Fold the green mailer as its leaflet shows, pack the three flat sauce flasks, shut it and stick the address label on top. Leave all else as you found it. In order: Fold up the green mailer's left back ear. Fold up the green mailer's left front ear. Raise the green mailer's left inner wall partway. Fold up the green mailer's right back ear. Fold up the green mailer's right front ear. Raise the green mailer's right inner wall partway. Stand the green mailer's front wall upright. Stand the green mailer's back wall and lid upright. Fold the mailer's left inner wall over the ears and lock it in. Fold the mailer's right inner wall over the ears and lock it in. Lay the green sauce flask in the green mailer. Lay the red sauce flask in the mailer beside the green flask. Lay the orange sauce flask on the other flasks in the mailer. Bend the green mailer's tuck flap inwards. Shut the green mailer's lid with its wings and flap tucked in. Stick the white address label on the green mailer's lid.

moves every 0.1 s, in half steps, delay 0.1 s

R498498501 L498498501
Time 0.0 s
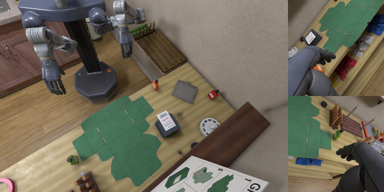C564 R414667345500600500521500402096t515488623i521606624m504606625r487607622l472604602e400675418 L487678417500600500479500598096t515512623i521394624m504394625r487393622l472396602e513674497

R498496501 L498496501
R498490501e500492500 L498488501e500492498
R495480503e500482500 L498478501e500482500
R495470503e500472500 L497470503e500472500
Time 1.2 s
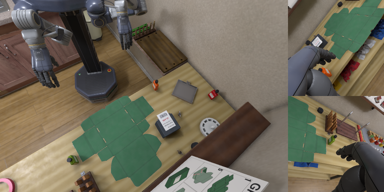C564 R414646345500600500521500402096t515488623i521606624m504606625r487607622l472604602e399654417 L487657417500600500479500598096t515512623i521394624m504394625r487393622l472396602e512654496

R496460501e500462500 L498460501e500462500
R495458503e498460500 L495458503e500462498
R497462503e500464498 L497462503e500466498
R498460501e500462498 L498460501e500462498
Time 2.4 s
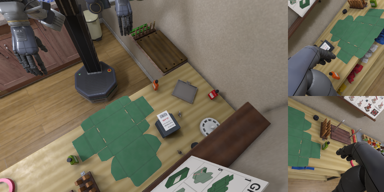C564 R414620345500600500521500402096t515488623i521606624m504606625r487607622l472604602e400628417 L487631417500600500479500598096t515512623i521394624m504394625r487393622l472396602e512627496

R498458501e499460498 L497458503e500462498
R498458501e500460500 L498458501e500462500
R498460501e500460500 L498460501e500460500
R497462503e500462500 L497462503e500462500
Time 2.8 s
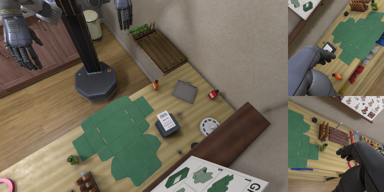C564 R414611345500600500521500402096t515488623i521606624m504606625r487607622l472604602e399619417 L487622417500600500479500598096t515512623i521394624m504394625r487393622l472396602e512619496

R495466503e502468500 L497466503e502468500
R495474503e504474501 L496474501e502474500
R498484501 L496484501e501484502
R498496501
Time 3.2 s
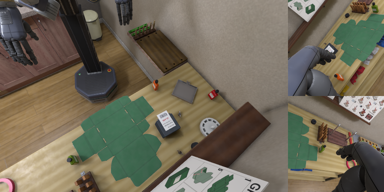C564 R414605345500600500521500402096t515488623i521606624m504606625r487607622l472604602e400614418 L487617417500600500479500598096t515512623i521394624m504394625r487393622l472396602e513613497

hold
hold
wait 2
Lm500503500
Li498500500m500520498r500513502l500503502
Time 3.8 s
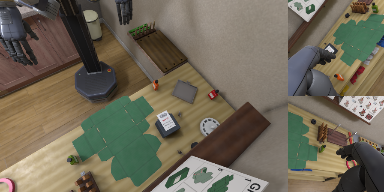C564 R414606345500600500521500402096t515488623i521606624m504606625r487607622l472604602e400614418 L487617417500600500479500598096t515512623i521394624m504394625r487393622l472396602e513613497

Li496500500m500547483r500540494l502524507
Li495500500m502556459r502561468l506556494
Lm502540454r503551450l507561465
Li498500500m502516467r502525452l504538454
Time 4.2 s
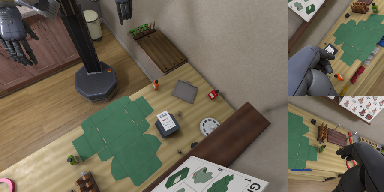C564 R414606345500600500521500402096t515488623i521606624m504606625r487607622l472604602e400614418 L487617417500600500479500598075t515512623i517395624m505449597r488447604l476439605e513613497

Lr501505474l502510464
Lm500500496l500500488
Ll501500498
L498498500r500500499l501500498
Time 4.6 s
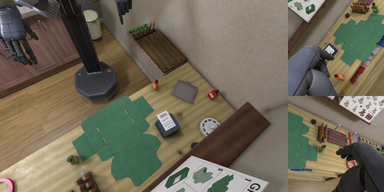C564 R414605345500600500521500402096t515488623i521606624m504606625r487607622l472604602e400614418 L487617417500600500479500598072t515512623i516395624m506457575r490460567l478462562e513613497

L501494494498504500500l501500498
L507488487495512497500e507516479
L513484479491518496500l500499499e510528466
L521482466489522495500e512534451
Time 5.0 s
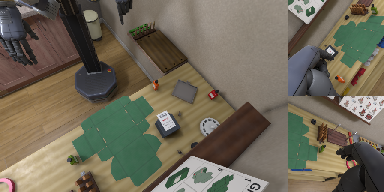C564 R414605345500600500521500402096t515488623i521606624m504606625r487607622l472604602e400614418 L489615415501600497485503599072t515512623i515394624m506456575r490460566l479462561e514616493

L527484457489526495500e511540439
L533490448487532495500e508550432
L538500439487534493500e503558420
L537514431489536493500e496560415
